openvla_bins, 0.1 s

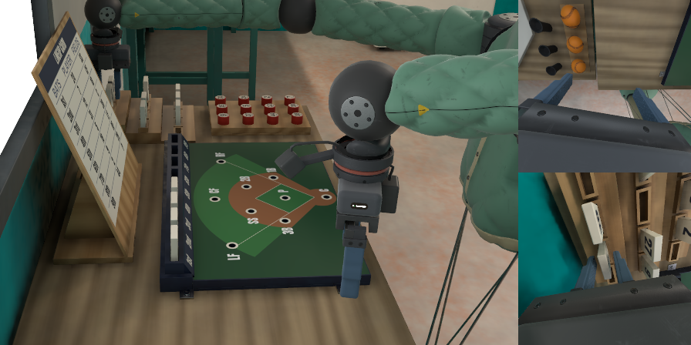R -375 -196 1722, -4 89 45, 99 -2 11, 31. L 113 106 851, -4 89 46, 13 -45 88, 110. Base. Camera 1538, 4 -89 -45

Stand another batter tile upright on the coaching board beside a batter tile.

128 128 128 128 128 128 1 128 128 128 128 128 128 255 128 128 128
